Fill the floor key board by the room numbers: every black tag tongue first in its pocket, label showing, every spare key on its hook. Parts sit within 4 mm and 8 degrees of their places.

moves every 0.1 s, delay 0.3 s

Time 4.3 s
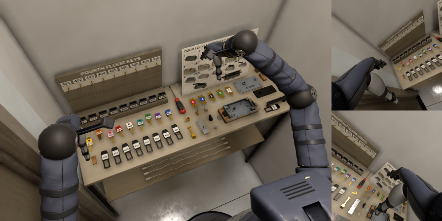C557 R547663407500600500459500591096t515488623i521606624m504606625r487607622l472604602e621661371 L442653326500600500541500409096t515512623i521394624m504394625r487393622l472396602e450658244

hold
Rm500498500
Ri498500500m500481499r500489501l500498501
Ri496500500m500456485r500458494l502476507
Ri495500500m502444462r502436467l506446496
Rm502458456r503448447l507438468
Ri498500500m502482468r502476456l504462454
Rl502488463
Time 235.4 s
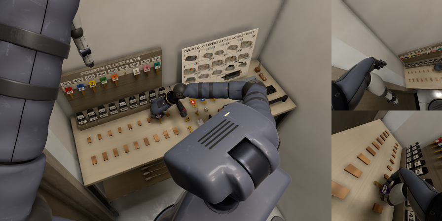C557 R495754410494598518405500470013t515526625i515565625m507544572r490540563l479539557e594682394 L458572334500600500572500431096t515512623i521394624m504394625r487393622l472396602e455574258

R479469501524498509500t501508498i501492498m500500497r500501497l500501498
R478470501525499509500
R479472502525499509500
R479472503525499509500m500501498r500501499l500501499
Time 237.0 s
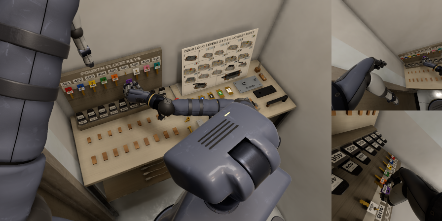C557 R462705423464500593407500464013t515527624i515565625m507545565r490542558l478541552e581704383 L458572334500600500572500431096t515512623i521394624m504394625r487393622l472396602e455574258

hold
hold
hold
R497501505501500500500
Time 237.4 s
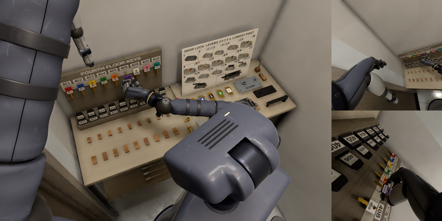C557 R461705425464496593407500464013t515527624i515565625m507545565r490542558l478541552e581705383 L458572334500600500572500431096t515512623i521394624m504394625r487393622l472396602e456574258

R494502511
R493503514501500500500
R494503515
R495503513
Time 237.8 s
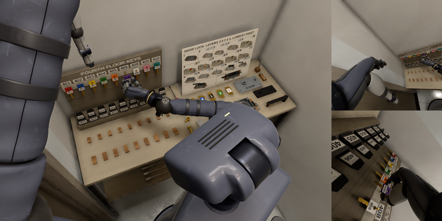C557 R460705427464495593407500464013t515527624i515565625m507545565r490542558l478541552e579705383 L458572334500600500572500431096t515512623i521394624m504394625r487393622l472396602e456574258

R496502510
R498502506
R499502502
hold
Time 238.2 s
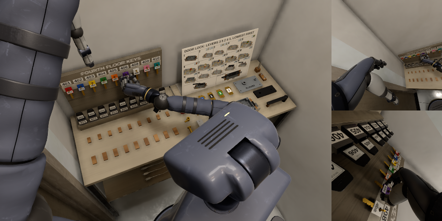C557 R458706433464495593407500464013t515527624i515565625m507545565r490542558l478541552e576706383 L458572334500600500572500431096t515512623i521394624m504394625r487393622l472396602e456574258

hold
hold
R501499499
R501498498
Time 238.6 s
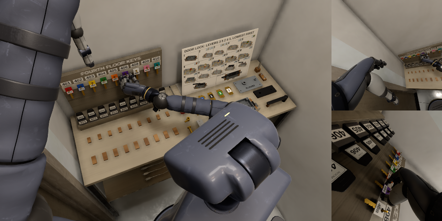C557 R457707433464495593407500464013t515527624i515565625m507545565r490542558l478541552e576706382 L458572334500600500572500431096t515512623i521394624m504394625r487393622l472396602e456574258

R500498499
R500499501
R500501502
R500502501
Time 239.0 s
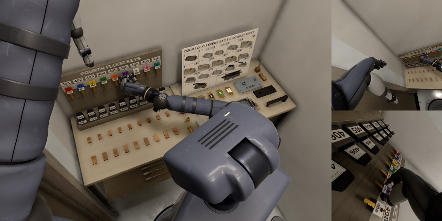C557 R458706433464495593407500464013t515527624i515565625m507545565r490542558l478541552e576706383 L458572334500600500572500431096t515512623i521394624m504394625r487393622l472396602e456574258

hold
hold
hold
Rt500504499i501496499
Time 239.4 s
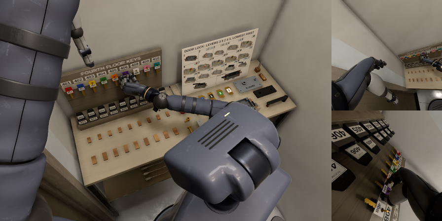C557 R458707433464495593407500464013t515527624i515565625m507545565r490542558l478541552e576706383 L458572334500600500572500431096t515512623i521394624m504394625r487393622l472396602e456574258

Rt499500500i500499500
Rt500499500i500502500
Rt500497500i500503500
Rt501496500i500504500
Rt500495500i500506500m500500502r500500502l500500502
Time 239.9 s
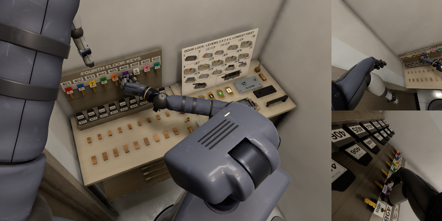C557 R458707433464495593407500464015t514525625i515566626m507545565r490542558l478541552e576706383 L458572334500600500572500431096t515512623i521394624m504394625r487393622l472396602e456574258

Rt500497500m500499505r500500503l500500503
Rm500500506r500500504l500499503
Rm499500505r500500503l500500503
Rm499499504r500498504l500500502
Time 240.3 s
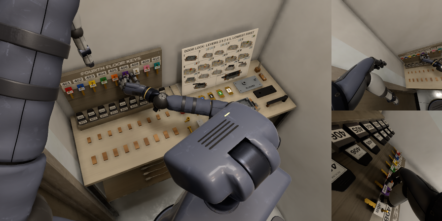C557 R458707433464495593407500464023t515521624i515572626m507545567r490542559l478541554e576706383 L458572334500600500572500431096t515512623i521394624m504394625r487393622l472396602e456574258

Rm500499503r500498504l500500502
Rm500500502
Rm500500501
Rm500500501r500500501l501500501
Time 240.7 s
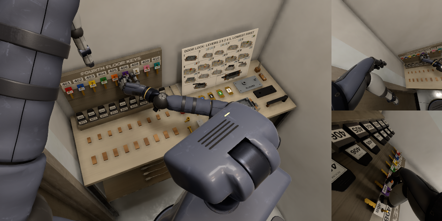C557 R458707433464495593407500464023t515520624i515573626m506543573r490540564l478541557e576706383 L458572334500600500572500431096t515512623i521394624m504394625r487393622l472396602e456574258

hold
R502500495l501499501
R506499485
R514497475499500499500
R525493467497500499500l500499501
R534491461496500499500
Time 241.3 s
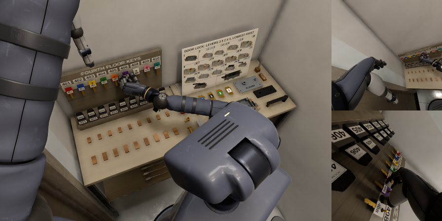C557 R458707432464495593407500464023t515520624i515573626m506543574r490540566l479540559e577706382 L458572334500600500572500431096t515512623i521394624m504394625r487393622l472396602e456574258

R540489459495500498500
R542487459494500497500e538480502
R541487461494500498500e535478502
R533490468495500498500
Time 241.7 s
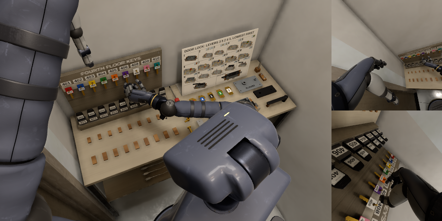C557 R469704417463500593407500463023t515520624i515573626m506543574r490540566l478539560e591702382 L458572334500600500572500431096t515512623i521394624m504394625r487393622l472396602e456574258

R523493477496501499500
R513496487498501499500
R505498495
hold
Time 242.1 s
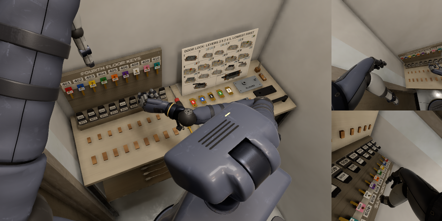C557 R485700401463509592407500463023t515520624i515573626m506543574r490540566l478539560e604695382 L458572334500600500572500431096t515512623i521394624m504394625r487393622l472396602e456574258

R500500501
hold
hold
hold
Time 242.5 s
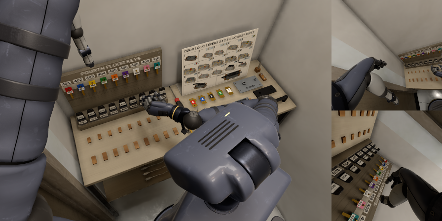C557 R487699399464510593407500463023t515520624i515573626m506543574r490540566l478539560e605694382 L458572334500600500572500431096t515512623i521394624m504394625r487393622l472396602e456574258

R493502503
R484503508501500501500
R471506516503500502500
R460508522504500502500
R452510526504500502500
